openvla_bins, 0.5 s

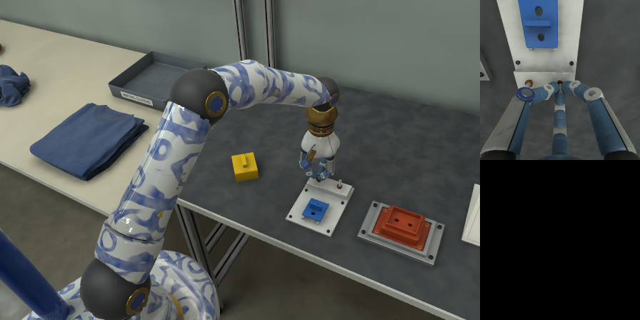R 207 34 1028, 11 71 69, -50 -56 66, 5, tips 0 -10 147, 10 6 148, -9 5 148. Base. Camera 810, -10 -71 -69

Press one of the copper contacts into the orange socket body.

128 128 128 128 128 128 0 128 134 124 121 124 123 134 125 123 128 128 128
